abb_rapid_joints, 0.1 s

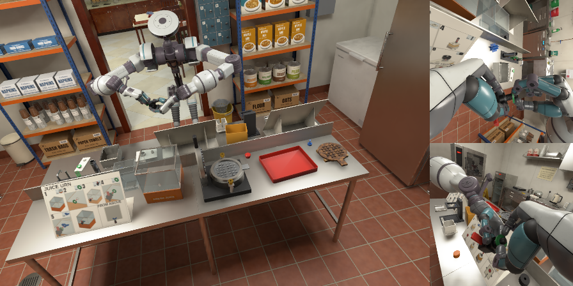R joints 90 58 -55 107 104 -56 1, 694 -148 378, -8 43 -90, 68 68 26, 14, tips 24 33 134, 26 80 136, 9 55 82. L joints 112 39 -97 101 138 -30 69, 680 -126 358, -45 -89 -2, -66 31 68, 11, tips 22 -36 153, 24 -78 154, 9 -56 79. Torso joints 484. Base. Camera 2293 284 1191, -79 -1 -61, 8 99 -11
T_ROB_R: MoveAbsJ [90.3,58.3,-55.1,107.2,104.4,-55.9,0.8], vmax, fine, tool0;
T_ROB_R: g_MoveTo 14.1;
T_ROB_R: Set_thumb [24.4,33.1,133.5];
T_ROB_R: Set_index [26.4,80.3,135.8];
T_ROB_R: Set_middle [8.5,55.0,81.6];
T_ROB_L: MoveAbsJ [111.7,39.1,-96.7,100.9,138.0,-30.3,68.7], vmax, fine, tool0;
T_ROB_L: g_MoveTo 10.6;
T_ROB_L: Set_thumb [22.3,-36.2,153.0];
T_ROB_L: Set_index [24.0,-78.0,154.2];
T_ROB_L: Set_middle [8.8,-56.3,78.6];
Set_torso [484.2];
Set_base [0.0,0.0,0.0];

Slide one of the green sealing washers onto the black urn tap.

T_ROB_R: MoveAbsJ [89.9,58.2,-55.4,107.8,103.8,-55.3,1.3], vmax, fine, tool0;
T_ROB_R: g_MoveTo 11.0;
T_ROB_R: Set_thumb [24.1,34.3,132.1];
T_ROB_R: Set_index [26.7,76.2,134.6];
T_ROB_R: Set_middle [8.5,54.9,83.6];
T_ROB_L: g_MoveTo 0.0;
T_ROB_L: Set_thumb [23.5,-45.8,150.9];
T_ROB_L: Set_index [25.4,-68.0,151.3];
T_ROB_L: Set_middle [8.8,-56.3,78.7];
